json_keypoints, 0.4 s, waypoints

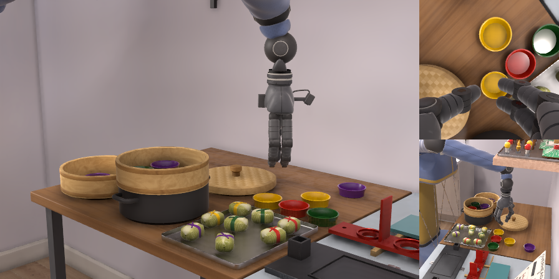R 829 -396 123, -1 1 -100, -60 -80 0, 24, tips 0 -24 177, 15 22 178, -15 22 178. Base. Camera -120 -1376 471, 59 78 -22, 80 -60 -1
{"arm": {"points": [829.8, -396.7, 243.0, 842.2, -378.5, 123.1, 815.8, -413.3, 123.0], "thumb": [0.0, -24.0, 176.6], "index": [15.2, 22.3, 178.4], "middle": [-15.2, 22.1, 178.2]}, "base": [0.0, 0.0, 0.000]}

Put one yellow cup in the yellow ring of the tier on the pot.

{"arm": {"points": [919.9, -436.2, 189.3, 933.8, -418.4, 69.4, 906.9, -453.3, 69.2], "thumb": [0.0, -24.4, 176.5], "index": [15.2, 22.4, 178.3], "middle": [-15.2, 21.4, 178.3]}}
